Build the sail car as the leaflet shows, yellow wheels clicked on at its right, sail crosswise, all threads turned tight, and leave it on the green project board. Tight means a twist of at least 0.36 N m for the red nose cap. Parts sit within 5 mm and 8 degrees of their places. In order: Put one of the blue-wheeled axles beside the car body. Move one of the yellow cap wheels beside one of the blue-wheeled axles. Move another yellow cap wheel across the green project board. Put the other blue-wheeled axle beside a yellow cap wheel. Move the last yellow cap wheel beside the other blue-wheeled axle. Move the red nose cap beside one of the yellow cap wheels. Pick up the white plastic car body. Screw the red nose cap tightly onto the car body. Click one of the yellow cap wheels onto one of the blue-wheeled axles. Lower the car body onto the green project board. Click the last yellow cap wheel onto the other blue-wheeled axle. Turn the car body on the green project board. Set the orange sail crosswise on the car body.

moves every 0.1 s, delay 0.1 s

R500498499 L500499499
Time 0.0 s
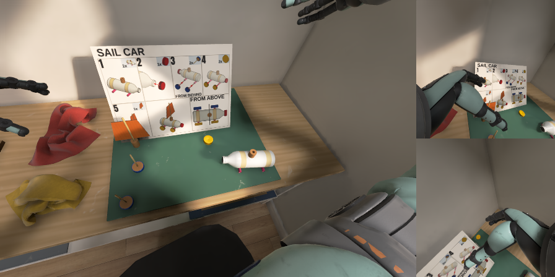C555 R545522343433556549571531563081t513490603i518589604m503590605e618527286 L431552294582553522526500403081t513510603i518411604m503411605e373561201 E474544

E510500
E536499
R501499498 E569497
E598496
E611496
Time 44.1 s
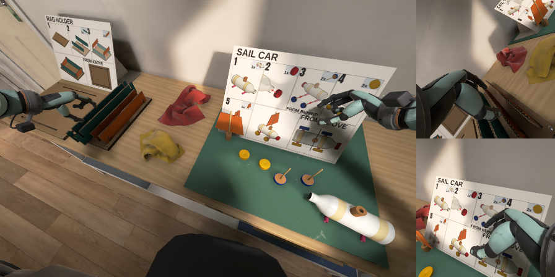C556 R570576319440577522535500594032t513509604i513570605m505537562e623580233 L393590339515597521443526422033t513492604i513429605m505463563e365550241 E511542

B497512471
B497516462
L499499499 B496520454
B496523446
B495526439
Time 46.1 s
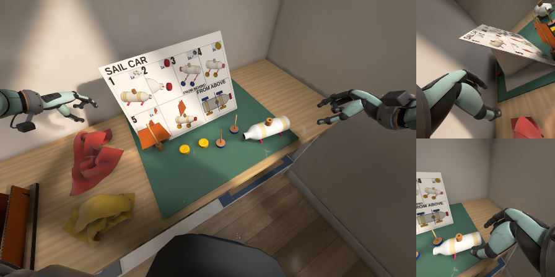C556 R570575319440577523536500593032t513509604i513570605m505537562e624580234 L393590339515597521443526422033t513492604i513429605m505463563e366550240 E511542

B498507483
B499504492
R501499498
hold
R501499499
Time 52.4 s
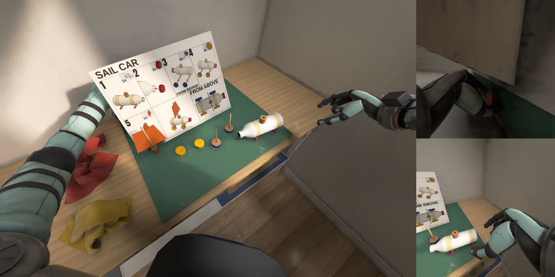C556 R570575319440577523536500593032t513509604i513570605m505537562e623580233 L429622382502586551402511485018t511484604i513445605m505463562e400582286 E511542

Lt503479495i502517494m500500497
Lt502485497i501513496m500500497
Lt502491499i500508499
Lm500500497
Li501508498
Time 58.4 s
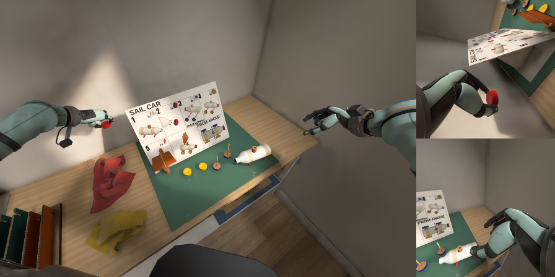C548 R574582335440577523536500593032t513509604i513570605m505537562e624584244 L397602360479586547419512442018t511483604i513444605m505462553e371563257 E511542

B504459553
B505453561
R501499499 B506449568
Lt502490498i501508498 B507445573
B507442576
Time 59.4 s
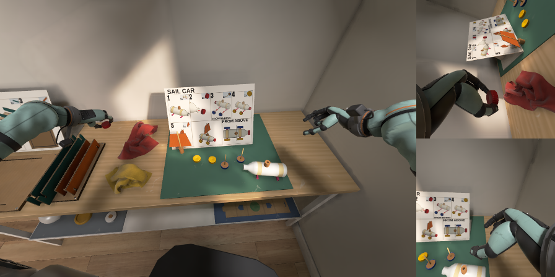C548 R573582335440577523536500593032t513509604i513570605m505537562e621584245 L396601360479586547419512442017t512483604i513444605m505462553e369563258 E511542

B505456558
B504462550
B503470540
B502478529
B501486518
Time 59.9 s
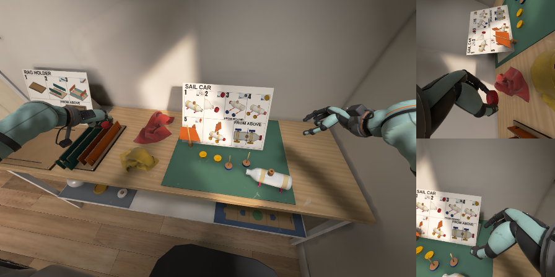C548 R573582335440577523536500593032t513509604i513570605m505537562e621584245 L396601360479586547419511442017t512483604i513444605m505462553e368563257 E511542

hold
hold
R497499499 L499500499 B500500500
R499507498497500499500t500494500i500505500 L508501498
R501517497493499499500t500489500i500511500 L520503496501499499500
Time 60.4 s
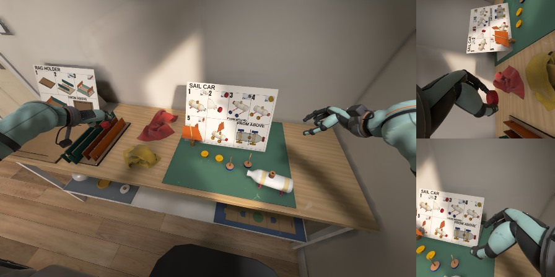C548 R573584335441578522536502593033t513508604i513571605m505537562e623584244 L398602360479586547419512442017t512483604i513444605m505462553e370563257 E511542

R501530496489498499500t500489500 L534508495502499498500
R499541495485497498500i500507500 L544514494503500497500
R497549495482497498500 L549519493503503497500
R497553495480497497500e490508511 L551524492504506498500t500489498i501510498
R497555494480497496500e487510514 L551527492504509498500t500486497i501512497
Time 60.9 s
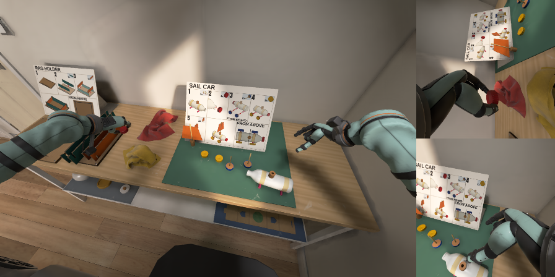C548 R572608332443582495532528591050t513497604i513582605m505537562e619586247 L421611358484584552418518445017t512483604i513444605m505462553e373575260 E511542

R497555494480497497500e486510515 L550529493504513498500t501484496i502514496
R498552494481497497500e485509517 L550530493503517499500t501483496i502516495
R498546495483497497500e484508517 L549530493502519499500t502481495i503518494
R498534496487498498500 L547532493501521500500t502480495i503519494e517514520
R498521497492499498500 L545534493500523502500e519511524
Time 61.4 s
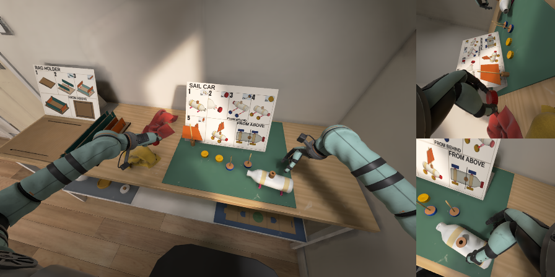C548 R570633329448578466529554579050t513497604i513582605m505537562e612591255 L446627355500582558407521470017t511482604i513444605m505462553e382588267 E511542

R499510498 L543535494498524504500e524512527
L541536495497523505500e529515528
R501499498500500500500 L535535495497520505500
L528532496497516504500
L517524497498510502500
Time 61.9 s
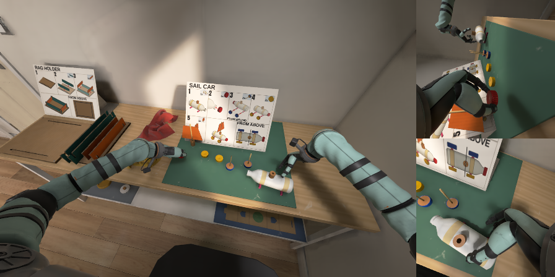C548 R570637328449577462529557577050t513497604i513582605m505537562e610591255 L468647353516584551401513509016t510482604i515444606m505462553e396596279 E511542

L508517498499505501500t504480495i501519493
L502510498t504483496i500516495
L500504499t504490498i500510497
L499501499t503492498i500508498
Lt503489498i501510497
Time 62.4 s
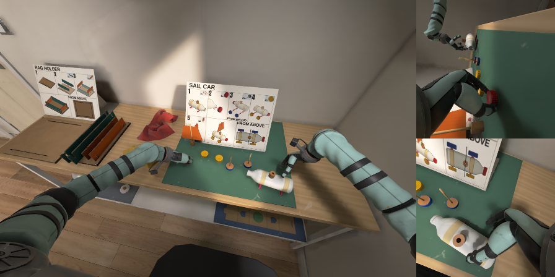C548 R570637328449577462529557577050t513497604i513582605m505537562e610591256 L472655352518585549402512516017t511482604i513443605m505462553e400599280 E511542

Lt504487497i502513496
Lt504485497i502515496
Lt504483496i502517495
Rt500499500i501501500m500500504
Rt500497500i503504500m499504519
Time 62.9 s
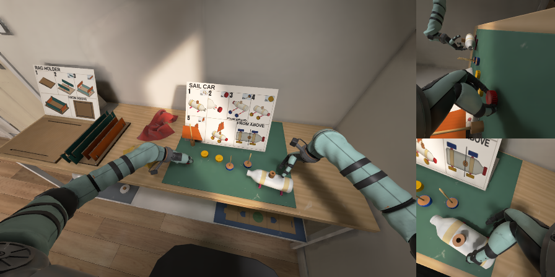C548 R570637328449577462529557577050t513497604i513582605m505536563e610591256 L471655352518585549402512516016t511482604i512444605m506462553e400599280 E511542

Rt500495500i506506500m499523537
Rt500494499i506506499m499544538
Rm500548524
Rm502533507
Rm501517500
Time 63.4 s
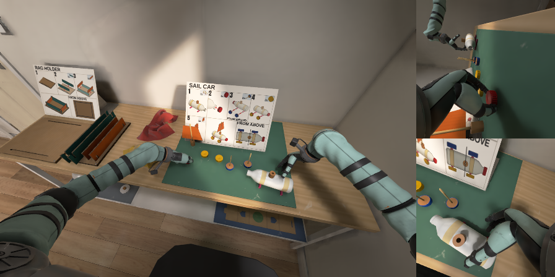C548 R570637328449577462529557577081t513490603i520589604m504583605e610591256 L471655352518585549402512516016t511482604i512444605m506462553e400599280 E511542

hold
hold
Lt505482496i503518494
Lt505481495i504519493
Rt500505501i500498500m500498500 Lt504483496i503517495
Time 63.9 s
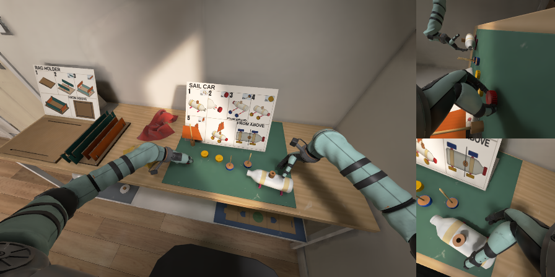C548 R570637328449577462529557577081t513490603i520589604m505589605e610591256 L471655352518585549402512516016t511482604i514444605m506462553e400599280 E511542

R498501498t500507501i500495501m500495500 Lt502493499i501507499
R495505496i500495501m500494500 Lt500501500i499499500
R492511494i501497500m500494500 Li499499500
R489516491i501500499 Lt500502500i499499500
R488517490i501502498 Lt501503500i500499500
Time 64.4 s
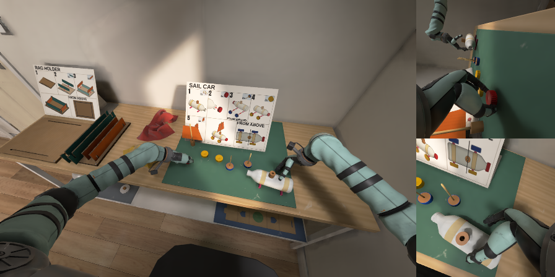C548 R567642326449577462529557577072t513497604i520580607m505582605e609594254 L472655352518585549402512516019t510482604i512441606m506462553e400599280 E511542

R490515491i500503498 Lt501506500i500496499
R493510494i500503498 Lt502512500i500488499m500501504
R495505496i500504498 L499499500t503514501m500500505
Ri500502498 L498495498t504514501i500493500m500500505
R499500499 L497490494t505511500m500500505
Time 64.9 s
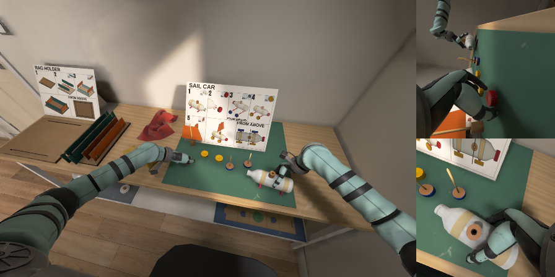C548 R563648323449577462529557577072t513497604i520580607m505582605e608597252 L471654351518585549402512516038t512496604i512430605m505462558e400599280 E511542

L497484491498498500500t504504500m500501504
R500498499i500502499 L496479489496495500500t500496500m500501504
L498481493493488499500t499493500
L500486498489480498500
L501492502489480498500t499496500
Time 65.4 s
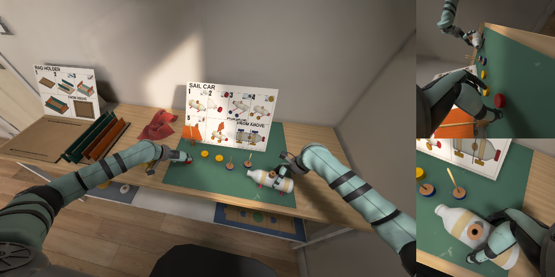C548 R564648323449577462529557577072t513497604i520582605m505582605e608597252 L470646349510591540401514492033t513493604i512430605m505463562e394593280 E511542

L501496503490483498500
L502497503491485498500
L501497503492485499500
L502497504489480499500
L502496506485474498500
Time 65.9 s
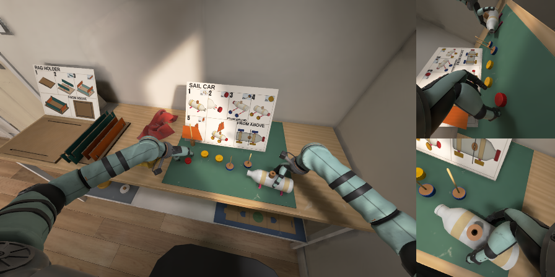C548 R564648323449577462529557577072t513497604i520582605m505582605e608597252 L470645351502597523410512457032t513491604i512430605m505463562e396595281 E511542

L502496507484472498500
L502497507485473498500
L501497505488478498500
L500498503492485499500
L500498501496492500500
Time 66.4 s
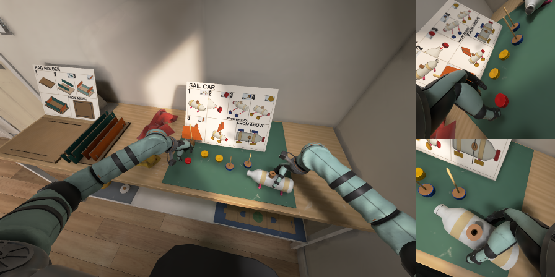C548 R563648323449577462529557577072t513497604i520582605m505582605e608597252 L471645353500600501434501425032t513491604i512430605m505463562e402597284 E511542

hold
hold
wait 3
R501499499
hold
hold
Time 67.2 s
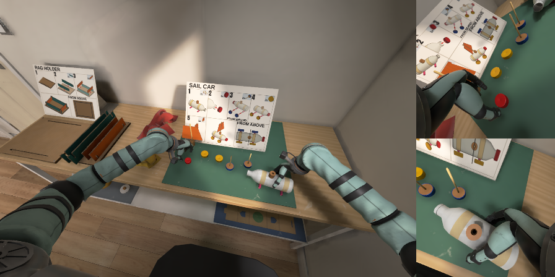C548 R564648323449577462529557577072t513497604i520582605m505582605e608597252 L471645353500600500435500424032t513491604i512430605m505463562e403598284 E511542

hold
Lt500501501i501498501m500500502
Lt500506501i503492501m499498515
Lt500513500i505486500m498481534
Lt500516498i505484498m499462538
Lt500514498i505488498m501454528
Lm502462511
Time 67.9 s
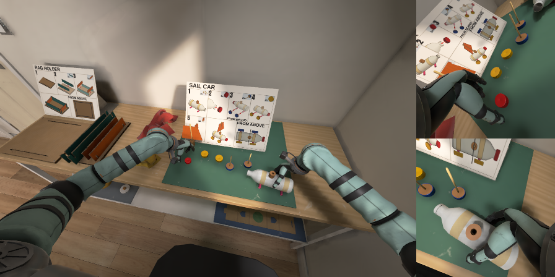C548 R564648323449577462529557577072t513497604i520582605m505582605e608597252 L471645353500600500435500424072t513507604i518413605m504432603e403598284 E511542

Lm501478502
hold
hold
Rt500503500i500498500m500498500 L500500499t500498501i500505502m500501500
Rt500507500i500495500m500495500 L500502499t500493501i500510501m500508500
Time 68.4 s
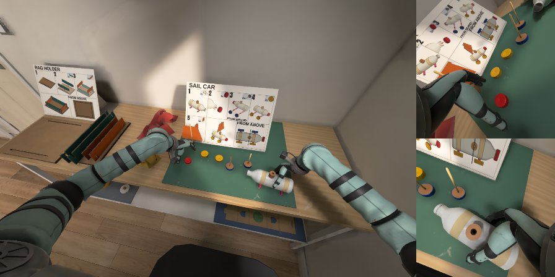C548 R564648323449577462529557577070t513498604i520581605m505581605e608597252 L471645353500600500435500424081t513510603i520413605m505411605e403598284 E511542

Ri500495500m500495500 L501504499t500489501i500514501m500512500
Rt500506500i500495500m500495500 L501506498t500488501i500511500m500511500
Rt499506500i500495500m500495500 L501508498i500510500m500512500
Rt499506500i500495500m500495500 L500509499t500493500i500504500m500505500
Rt500506500i500495500m500495500 L500510499t500496499i500504500m500505500
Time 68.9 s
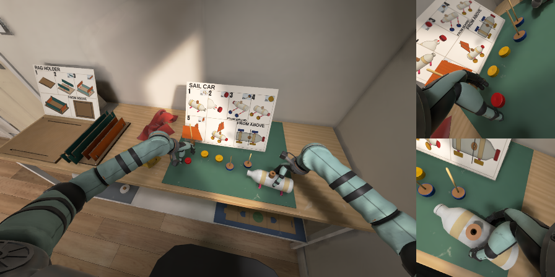C548 R564648323449577462529557577054t512507604i520573605m505573605e608597252 L471650353500600500435500424056t513496605i520429606m505427605e404599284 E511542

Rt500501500i501500500m500495500 L501510498t500499500i500499500m500501500
Rm501500500 L501509498t500495500i500505500m500506499
Rt501515499i500493500m500494499 L500507499499500499500t500502499i500501500m500502500
Rt502530495i499485499m500488498 L500505499t500500499m500502500
Rt503539489i498480497m499481495 L500503499t500499499
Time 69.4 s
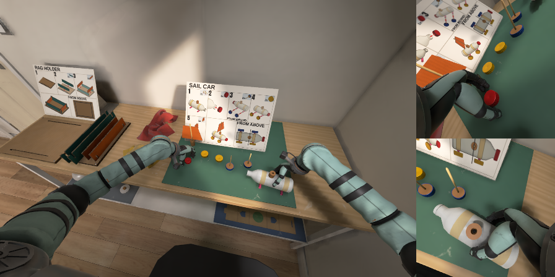C548 R564648323449577462529557577049t513510604i520572605m505571605e608597252 L472655353501600499435500424052t513494605i520431606m505430605e406601283 E511542

Ri498480498 Lt500493500i500504500m500504500
Rt503538489i498478497m500480495 Lt501479498i499511499m500510498
Rm500480495 Lt500499500i500499500m501500500
Rt503537488
Lm500494501
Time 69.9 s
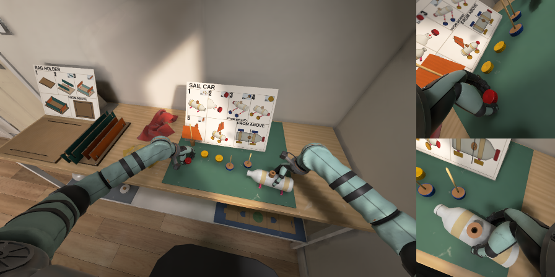C548 R564648323449577462529557577047t512511605i520571605m505570605e608597252 L472655353501600499435500424040t513486604i519434605m506433605e406601283 E511542

Li501494500
Lt500497500i501502500m500503500
Lt500490500i500510500m500509500
L500499500t500487500i500511500m500512500
Lt500488500i500512500m500512500
Lt500495499i500504499m500502499
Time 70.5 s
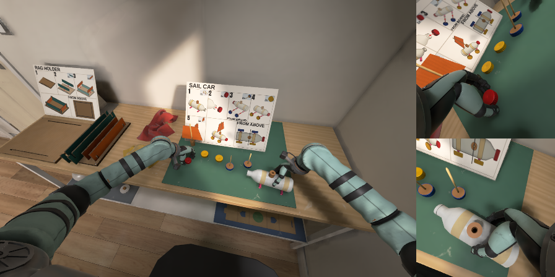C548 R564648323449577462529557577047t512511605i520571605m505570605e608597252 L472655353501600499435500424030t513482605i520438606m505440605e406601283 E511542

Lt502483495i499509498m500507497
Lt503470488i498513495m499513494
Lt504467486i498516495m499516494
Lt504468486i498518494m499518493
hold
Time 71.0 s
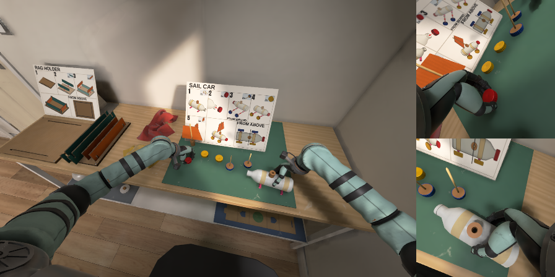C548 R564648323449577462529557577047t512511604i520571605m505570605e608597252 L472655353501600499435500424024t513478604i521441605m505442605e406601283 E511542

hold
hold
hold
hold
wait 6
R500494499 L500494499
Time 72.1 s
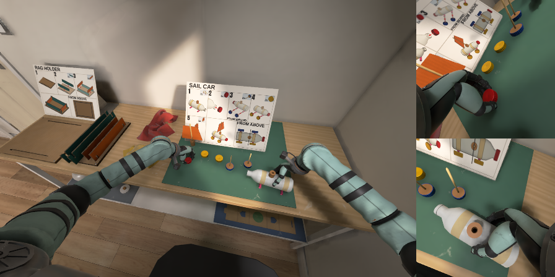C548 R564648323449577462529557577047t512511605i520571605m505570605e608597252 L472655353501600499435500424023t513478604i522442605m505442605e406601283 E511542

R499489499501499500500 L501488499500499499500
R498483501505498500500 L505479497497496495500
R497478503511498500500 L510471495494492491500
R496475505518496499500 L516465492491487485500e501501499
R494473507525495499500 L521462490488484479500
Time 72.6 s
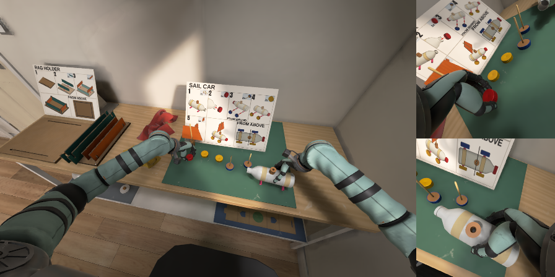C548 R562637325451584476525539588047t512511605i520571605m505570605e611596249 L478641350520598490448502415023t513478604i522442605m505442605e404600283 E511542

R492474508529494499500 L524461489486482477500
R492474509531493499500 L525461489485481476500
R492475510531493500500 L525464489485481475500
R492475510531494500500 L525467488485481475500
R492475510532494499500 L525471488486481476500
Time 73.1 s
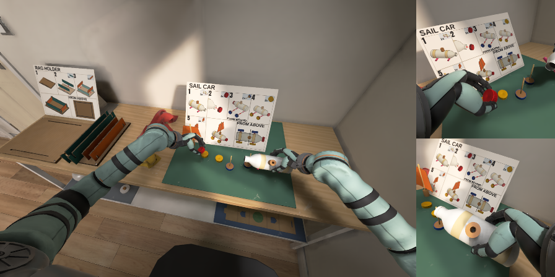C548 R558624333453586521514484598047t512511605i520571605m505570605e610603237 L493621345565573482481493402023t513478604i522442605m505442605e407604280 E511542

R492476510532494499500 L526477487486481476500
R493478509530494499500 L527481487485481475500
R493480508527494500500 L526485487485481476500e532529474
R495486506521496500500 L526486487486481476500
R497491504514498500500 L527487487487481477500
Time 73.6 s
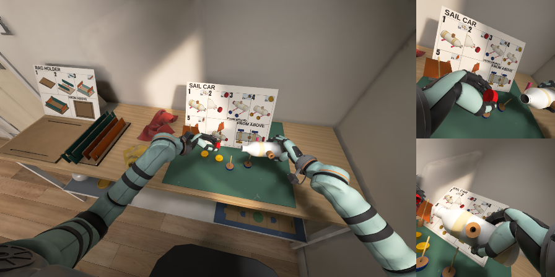C548 R555614338450570552504443582047t512511605i520571605m505570605e607608231 L507612339593537494506471405023t513478604i522442605m505442605e422618268 E511542

R498494502507499500500 L527489488489484481500e540518474
L526492491491488485500e528509486
L520495495495493491500e515503496
L513498498e507500502
R499499499 L505499499500500499500e502499503
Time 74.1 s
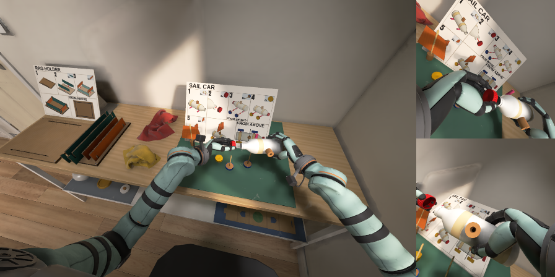C548 R554613339450566555504438578047t512511605i520571605m505570605e606609231 L519608336599514509515456412023t513478604i522442605m505442605e435623261 E511542

L501499499e500499501
L499499499500500500500e500500501
Li496518494
hold
hold
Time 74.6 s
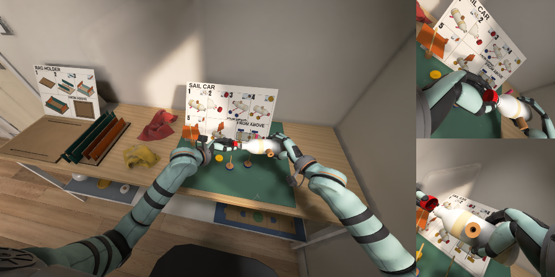C548 R554613339450567555504438578047t512511605i520571605m505570605e606609231 L520608336599514509515455412023t513478604i520442605m505442605e435623261 E511542

Rt505537488
hold
L498498499
hold
hold
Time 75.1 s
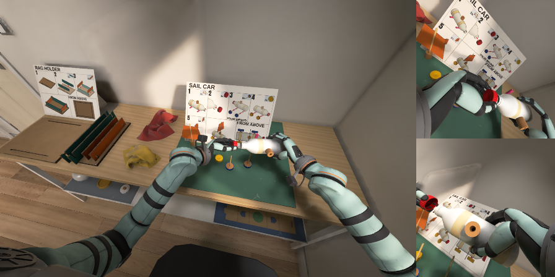C548 R554613339450567555504438578047t514511605i520571605m505570605e606609231 L519608336599514509515456412023t513478604i520442605m505442605e434623261 E511542

hold
L503500501t505464482i497520493m500519491e499498505
L507502502500501500500t505463481i497521493m500520491e498496509
L510502502e499496511
L511502502500501500500e501497510
L510501501
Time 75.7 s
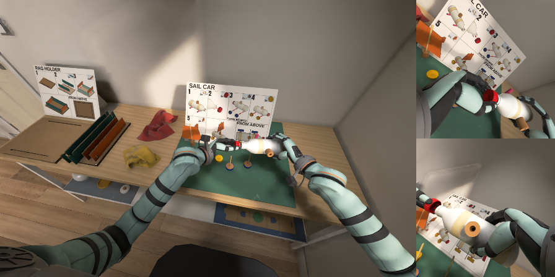C548 R554613339450567555504438578047t514511605i520571605m505570605e606609231 L523609338599514508514456412023t513478604i520442605m507442605e434622266 E511542

L508500499
L506499499
Rt502537488 L504499500502501500500e507501497
L501499499511502500500e501502494
L500499499520502500500
